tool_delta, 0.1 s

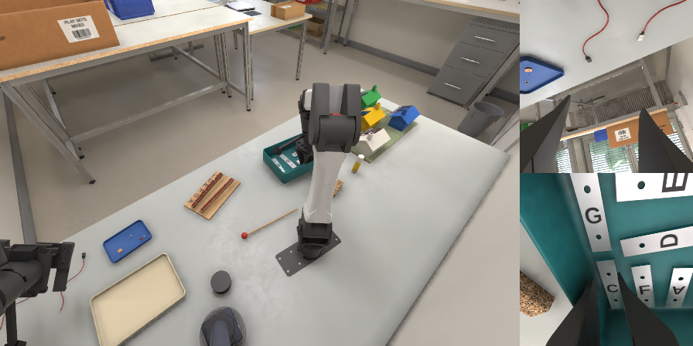R 166 609 579, 23 97 -3, -50 15 85, 25. L -487 527 159, -37 67 64, -91 -39 -12, 75. Camera 643, 0 75 66, 100 0 0

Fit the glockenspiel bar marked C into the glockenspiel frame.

R500501501500499500500
